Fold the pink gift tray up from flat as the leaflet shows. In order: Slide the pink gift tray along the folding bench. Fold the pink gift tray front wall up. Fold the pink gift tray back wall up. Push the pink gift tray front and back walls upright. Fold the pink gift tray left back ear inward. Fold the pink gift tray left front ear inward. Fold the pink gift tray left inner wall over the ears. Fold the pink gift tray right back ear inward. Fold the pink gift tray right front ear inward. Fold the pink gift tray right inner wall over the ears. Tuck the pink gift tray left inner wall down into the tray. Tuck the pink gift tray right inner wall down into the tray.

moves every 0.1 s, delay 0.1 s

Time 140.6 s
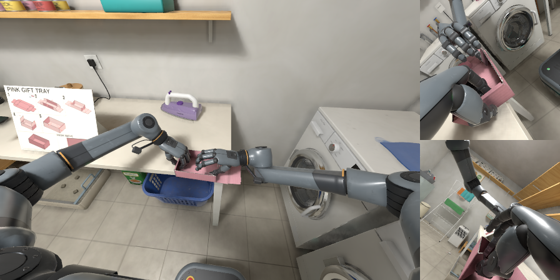C545 R497621330426567497433426497057t516510623i527584625m506584624r484584621e607574281 L468631343501600500402501518001t517460622i524443624m506442623r486442621e391577284

R526478509500513500500 L500503500
R524480503500513500500 L500502499
R512490500500507500500
Li499509497r500502499
R499501501 Lt503484494
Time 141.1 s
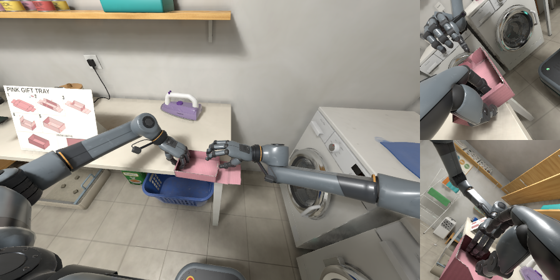C545 R506613333427567509433426508057t516510624i527584625m506584624r484584621e616569272 L467630343500600500402500518001t517460622i524443624m506442623r486442621e391577283

Lt503485494
hold
Lt502486495i499509497
R502501499500501500500t500502500i500498500m500498500r500498500 Lt502489496i499507498m500503499r500501500
R516506487500509500500t500508500i499492500m500492500r501492500 L500502500t501496498i500503499m500501499
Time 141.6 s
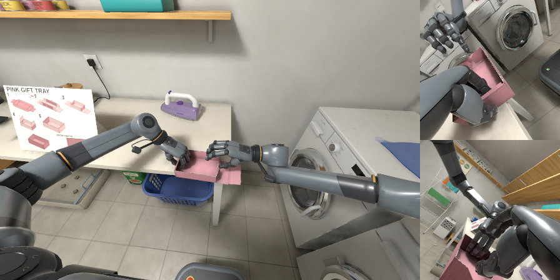C545 R506614333427567509433426508057t516510624i527584625m506584624r484584621e616569272 L467630342500600500402500518001t517460622i524442624m506442624r486442621e391577283

R531513475500518501500t500512500i499488500m500488500r501488500 L500501500t500501500i500499500m500499500r500499500
R536519468500522501500t500503500i500496500m500496500r500494500 L501499500501503504500t500501500i500499500m500499500r500499500
R532522470500522500500t501508499i500496499m500499499r500495500e517515432 L501497501502505507500t500501500i500498500m500498500r500498500
R523525477500520500500t500499500i500498500m500499500e506520441 L503498501502502507500t500502500i500498500m500497500r500497500
R515528483500517500500t500503500i500495500m500495500r500497500e496532445 L506500499501498506500t500506500i500495500m500495500r499494500
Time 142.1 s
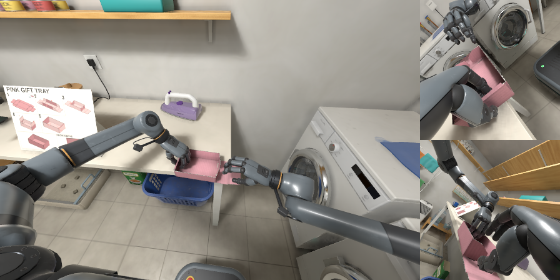C545 R522622321433567533440426530039t517520623i526575624m506576624r485574621e626575245 L467630343494600502403494522006t517463622i525440625m506440624r486441621e392576285

R509528490500512500500t500502500m500496500e490533460 L508500498501496505500t500514501i501489500m500490501r499491500
R504526498500507500500t501507499i500497500m500499500e490526480 L508501498501495504500t500516501i501488500r499491500
R500519507t502520496i499490498m500496499e492517499 L505505498t500514500i501490499
R497512514t500501500i500499500m500500501e494512510 L501510499500499501500t499504500i500498500
R496504516t499495501i500502500m500499500e496506514 L500508500t500499500i500502500
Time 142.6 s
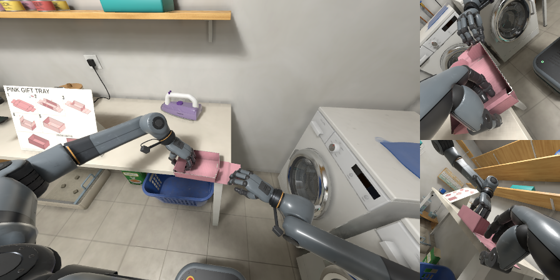C545 R525634320439567543446425538020t518532622i525566624m506570624r485571621e622589229 L471631342487599502402487516035t517480623i526428624m506430625r485430621e393574287

R498499515t499490502
R499491511 Li500498501r500501500
R499485505 L497507501t500492499i500500501m500501500r500504500
R498479502 Lt501486498i500503500m500503500
R496477502500499500500 Lt501484497i500505499m500504499r500502500
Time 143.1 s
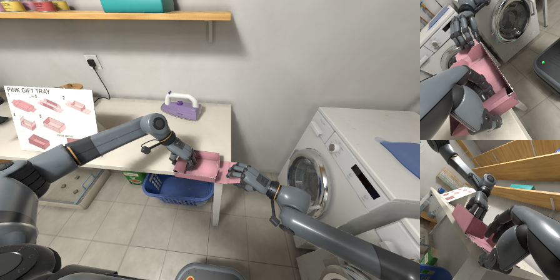C545 R524630325439567543445426538031t517523623i526570624m506570624r485571621e622590234 L471631342488599502402487516032t517479624i526430624m506430624r485430621e393575288

R493476504500497500500 Lt501487497i500504499r500502499
R489475505500495500500 Lt501490498i500503500
R484475506500493500500 Lt501494499i500500501m500501500
R481478508499491498500 Lt500495499i500499501m500499500r500501500
R477483509498490497500 Lt500496500i500498501r500500501
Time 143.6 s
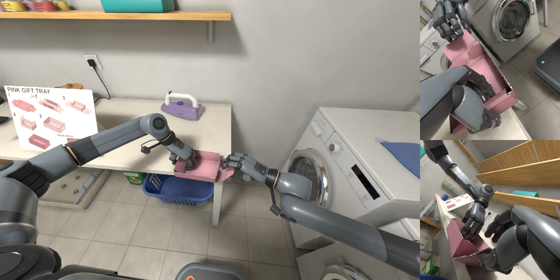C545 R518617327436567537442426534032t517522624i526570624m506570624r485571621e624583240 L471631342487599502402487516028t517477623i526431624m506433624r485431621e393575288

R476487508497491496500 Lt500497500
R479492507498492496500 Lt500498500i500497501r500501500
R484496506498493496500 Lr500502499
R503502504499494498500 Li500496501
R525506502500494499500t500502500 Lt500498500
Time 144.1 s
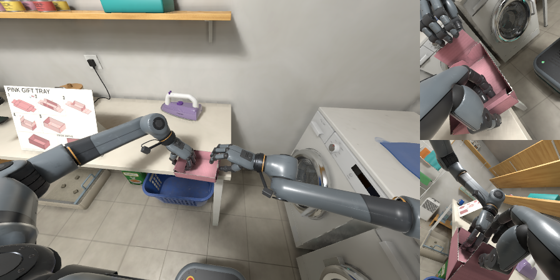C545 R508613330436573525432431526032t517522624i526570624m506570624r485571621e622571260 L471631342487599502402487516029t517478624i526431624m506432624r485431621e394575288

R538508501500494500500 Lr500501500
R541508502500494500500t500501500 Lm500499501r499500500
R542509503499493500500 Lt500498500i500497501
R541510503499493500500t500499500
R536514502499494499500
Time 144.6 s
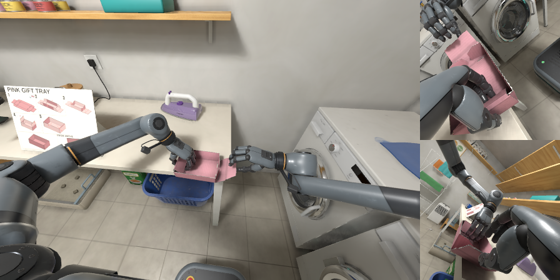C545 R528617330434573518429432518031t517524624i526570624m506570624r485571621e624557260 L471631342487599502402487516030t517478624i526431624m506432624r485431621e394575288

R528518501499495498500e499498504 Li500496501
R515521501e497503508 Lt500498499
R502521501e497509506
R498514501 Lm500499500
R498505501
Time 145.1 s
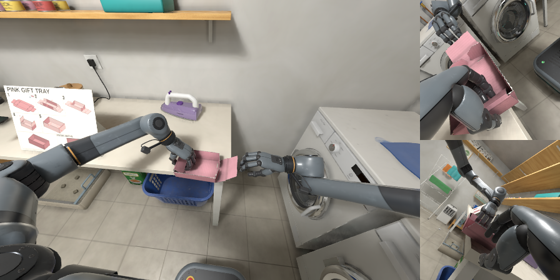C545 R537626330434574513427433515031t517523624i526570624m506570624r485571621e624558261 L471631342487599502402487516030t517478624i526431624m506432624r485431621e393575288

R492497503
R482492504500499499500
R476486505499499497500 Lt500497500i500497501
R475483505499500494500
R474486504498501492500m500501501
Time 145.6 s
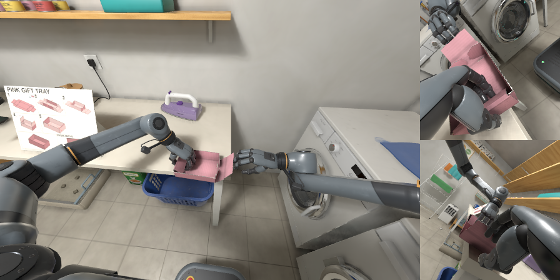C545 R530622332436576512425435515031t517523624i526570624m506570624r485571621e622558264 L471631342487599502402487516030t516478624i525432624m506432624r485431621e393575288

R473490505498500491500
R473495505498500490500
R474497506498500490500 Li500496501
R476500505498500490500
R479502504498500490500 Lt501498500
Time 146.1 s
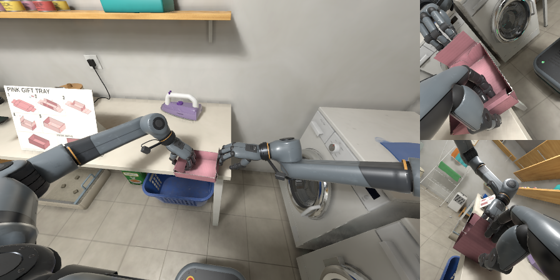C545 R516618334451586510415450517032t517523624i526570624m506571625r485571621e618552272 L471631342487599502402487516030t516478624i526431624m506431624r485431621e393575288

R482505504498500491500
R484508504498500491500
R487510503498500489500i500501501
R489511502497500488500
R492512502497500485500 Lt500498499
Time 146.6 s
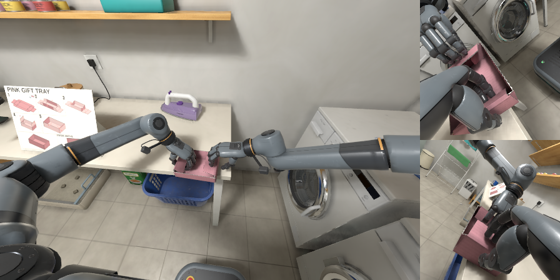C545 R509622335468595506407467518031t517523624i526571625m506570624r485571621e609544282 L471631342487599502402487516030t517478624i526431624m506431624r485431621e393575288

R495512502497500483500
R499512501497500488500
Rm500505504 Lt500497500i500497501
Rm500506504 Lt500495500i500499501m500501500
Rm500507505 Lt500493499r500501500
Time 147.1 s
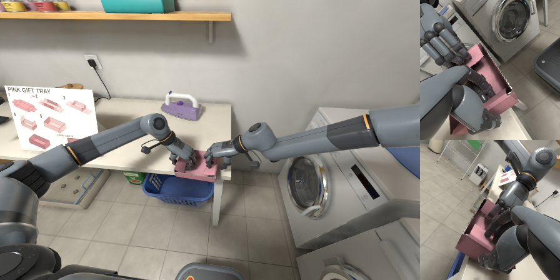C545 R507623336485599504403484519030t517523624i526571625m506566621r485571621e598531289 L471631342487599503402487516030t517478623i526431624m506431624r485431621e394575288

R501512501498500498500t500502500i500496500m500505505r500497500 Lt500495499i500498501
R501515501497498494500t500508500i499491500m500498504r501491500 Lt501496499
R502520501497495490500t500512500i499487500m500494504r501487500 Lt501497500i500497501
R504525501497493489500t500512500i499492499m500494503r501492500 Lt501498500
R502521502497493491500t500502499i500498499m500505501r500499499 Lt500498500m500499500
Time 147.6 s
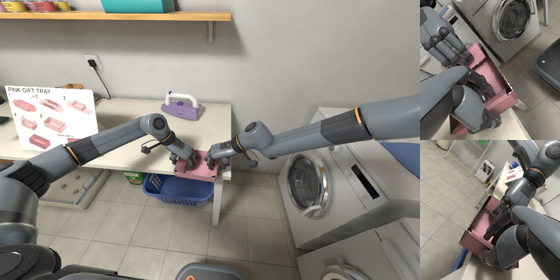C545 R508627336493600502401493514016t517531624i525563626m506563625r486562622e593528292 L471631342488599503402487516029t517478624i526431624m506432624r485431621e394575288

R503510501499496494500t500500498i500498498
Rt501501498m500504499 Li500497501
R504503500499500499500r500499500 Lt500499500
R504502500r500499500 L499507501
R503501500r500499500
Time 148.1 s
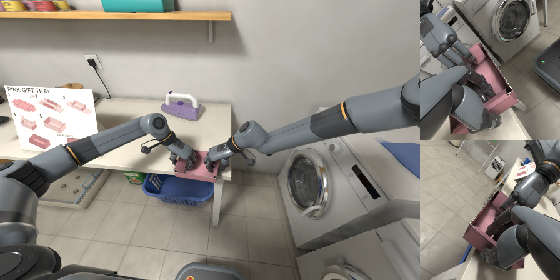C545 R508629336499600500400499509018t518533622i525567625m506568624r486563621e586525294 L471631342488599502402487516030t517478624i526431624m506431624r485431621e394575288

hold
hold
R502502500
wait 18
R501501501t500499500i500495499m500501500r500499500
R500499501t499487503i501506502m500511502r499509502
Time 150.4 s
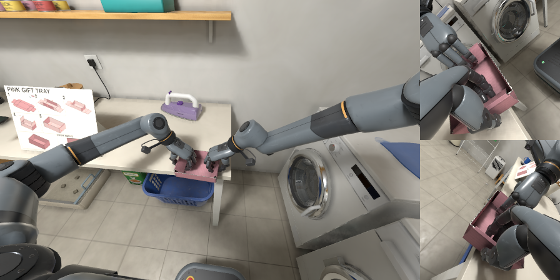C545 R509629336500600500400500509018t518533622i525567625m506568624r486563621e586525294 L471631342488599502402487516030t517478624i526431624m506431624r485431621e394575288

R500489501t499471503i502524502m500526503r497528503
R501478501t500459500i503533499m500532501r497538501
R500469501500503501500i503534495m500524500r497529499
R498465501500508502500t500479497i502519496m500517498r498517497
R497467502500512503500r499509498
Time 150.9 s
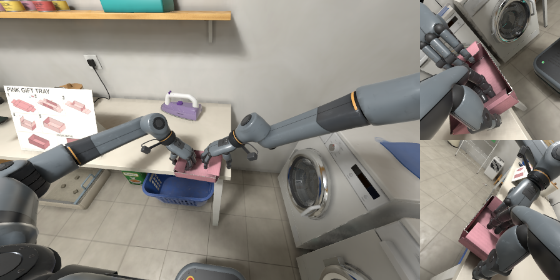C545 R509621336499600500401499511086t517496624i528599625m506599626r483598623e586519291 L471631342487599502402487516030t516478624i526431624m506431624r485431621e394575288

R496473503500516503500
R494483504500523502500i500499500r500503499
R492492504501528501500
R491496504501531501500
R490497504501532501500
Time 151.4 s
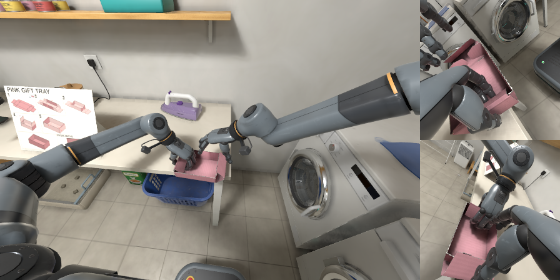C545 R506608337496600502411495546096t517487622i529606623m506607625r482607621e587509284 L471631342487599502402487516030t516478624i526431624m506431624r485431621e394575288

R490498504501532501500
R490500504500531501500
R490502504500531501500e477495506
R490504504500532500500e475499509
R490506503499532499500
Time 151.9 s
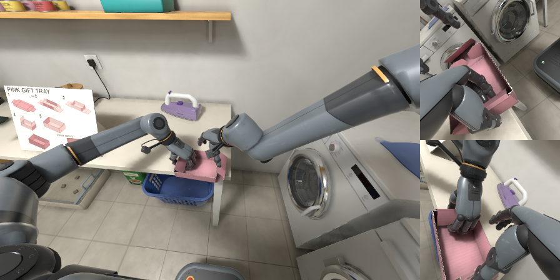C545 R501607339496600506453493588096t517487622i529606623m506607625r482607621e577503284 L471631342487599502402487516030t516478624i526431624m506431624r485431621e394575288

R489507503499532499500
R489509503499532500500
R490510503499530500500e461504507
R494507502500518499500
R497503501500506499500
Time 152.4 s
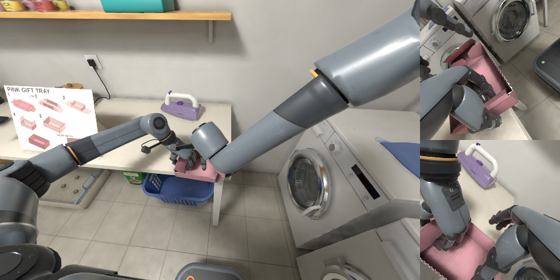C545 R497611340500600505511495599096t517487622i529606623m506607625r482607621e558503288 L471631342487599502402487516030t516478624i526431624m506431624r485431621e394575288

hold
L498507500
R499501501
hold
Rt500499500i500501500
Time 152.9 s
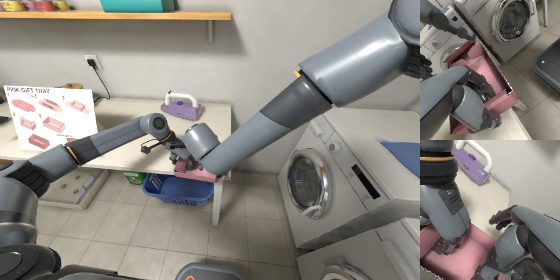C545 R496611340501600505516495599096t517487622i529606623m506607625r482607621e555503289 L471631342487599502402487516030t516478624i526431624m506431624r485431621e393575288

Rt500494498i501507497m500504498r500501499
Rt500485493i502515491m500512493r499508496
Rt500480488i502518488m500517488r498516490
Rt500481486i502516487m500516487r498518488
Ri501511490
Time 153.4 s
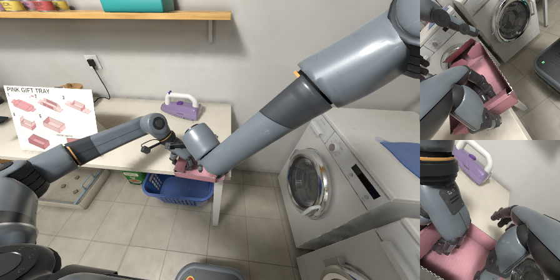C545 R496611340501600505516495599096t517475616i531619616m506617619r481614617e555503289 L471631342488599502402487516030t516478624i526431624m506431624r485431621e393575288

Rm500508493r499507494
Rr499506495
hold
R500507501r500503497
R502519501498500500500
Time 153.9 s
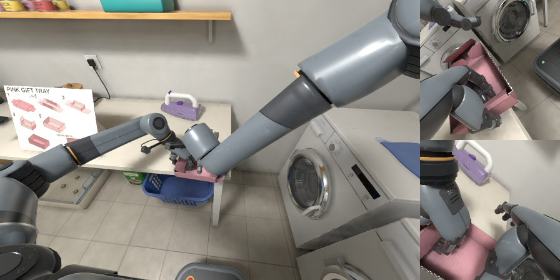C545 R496611340501600505516495599096t517463606i532630606m506630607r480630605e555503289 L471631342488599502402487516030t516478624i526431624m506431624r485431621e393575288

R502528502497499501500
R502529502497499501500e497517512
R501526501e495515510
R500523501499500500500e495515509
R500518501498500500500e497512507
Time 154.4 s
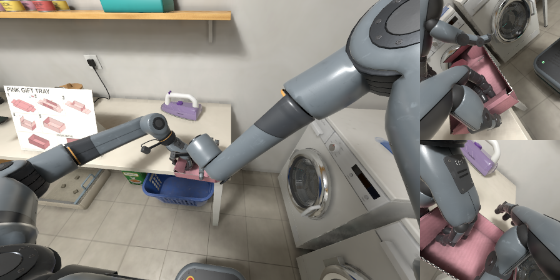C545 R497624340500600501515499599096t517463606i532630606m506631607r479631604e554511294 L471631342487599502402487516030t516478624i526431624m506431624r485431621e393575287

R500509501
hold
hold
Rt500505504i499495505m500495505r501495505
Rt500508508i499489509m500490509r501489509
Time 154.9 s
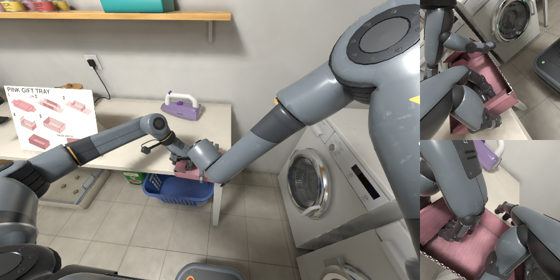C545 R497628340500600500515500599096t517463606i532630606m506631607r479631604e553514296 L471631342488599502402487516030t516478624i526431624m506431624r485431621e393575288

Rt500512510i499488510m500489510r501488510
Rt500504504i499487509m500488509r501487509
Rt500502500i500497502m500499500r501495503
Rt500504501i500500499
Rt500506503i501503497
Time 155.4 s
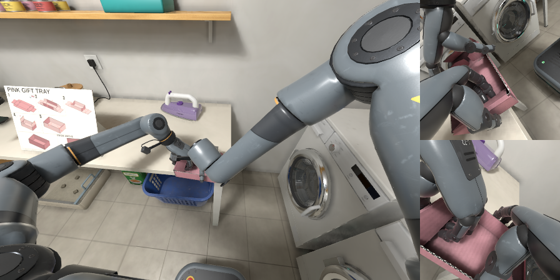C545 R497628340500600500515500599096t517469612i530617617m506619618r481616616e553514296 L471631342488599502402487516030t516478624i526431624m506431624r485431621e393575288

Rt500507505i500499500m500499500r500499501
hold
Rt500505503
hold
Ri500499501
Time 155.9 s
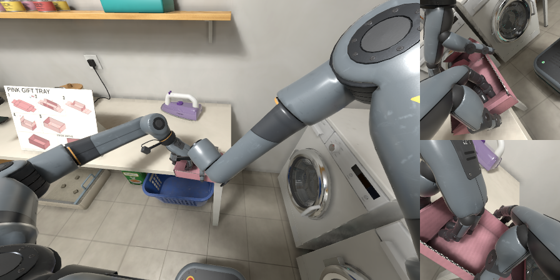C545 R497628340500600500515500599096t517476617i530618616m506619616r481616616e553514296 L471631342488599502402487516030t516478624i526431624m506431624r485431621e393575288

Rt500502501i500497502m500499501r500499501 L497503501500501500500t501494499i500499500m500501500r500501500
Rt500503501i500496502m500498501r500498501 L494496501499502496500t501485496i500504499m500504499r500502499
Rt500504502i500495502m500497501 L492493502499503493500t502476493i499510498m500506498r500504499
Ri500497502m500498501r500498501 L493494502499503493500t502477493i499512497m500507498
Rt500502501 L495499500499504494500t502482494i499511497m500506498
